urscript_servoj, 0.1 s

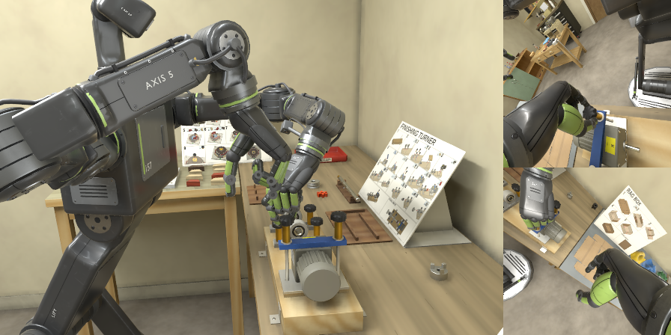R joints 127 68 -99 111 104 -94 27, 385 -301 1169, -33 -10 -94, 90 27 -34, 26, tips 15 18 124, 15 75 126, 7 44 74, -10 40 66, -22 39 60. L joints 91 10 -89 77 125 -76 -68, 411 -80 1031, 0 0 -100, 66 75 0, 13, tips 18 -28 124, 15 -66 125, 7 -45 62, -10 -43 56, -22 -42 51. Torso joints 451. Base. Camera 520 -924 1407, -20 94 -29, 98 19 -5
servoj([2.2136, 1.1915, -1.7231, 1.9427, 1.8166, -1.6334, 0.4744]) # right
rq_move(185) # right
set_thumb([0.015, 0.018, 0.124]) # right
set_index([0.015, 0.075, 0.126]) # right
set_middle([0.007, 0.044, 0.074]) # right
set_ring([-0.010, 0.040, 0.066]) # right
set_little([-0.022, 0.039, 0.060]) # right
servoj([1.5959, 0.1692, -1.5487, 1.3412, 2.1785, -1.3268, -1.1922]) # left
rq_move(221) # left
set_thumb([0.018, -0.028, 0.124]) # left
set_index([0.015, -0.066, 0.125]) # left
set_middle([0.007, -0.045, 0.062]) # left
set_ring([-0.010, -0.043, 0.056]) # left
set_little([-0.022, -0.042, 0.051]) # left
set_torso([0.451])
set_base([0.000, 0.000, 0.0000])

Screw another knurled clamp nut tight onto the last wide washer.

set_thumb([0.015, 0.019, 0.124]) # right
set_middle([0.007, 0.044, 0.073]) # right
set_ring([-0.010, 0.040, 0.065]) # right
set_little([-0.021, 0.039, 0.060]) # right
servoj([1.5967, 0.1701, -1.5485, 1.3416, 2.1786, -1.3260, -1.1880]) # left
rq_move(255) # left
set_thumb([0.017, -0.030, 0.124]) # left
set_index([0.015, -0.064, 0.124]) # left
set_middle([0.007, -0.044, 0.063]) # left
set_ring([-0.011, -0.043, 0.056]) # left
set_little([-0.021, -0.041, 0.051]) # left
set_base([0.000, 0.000, -0.0003])
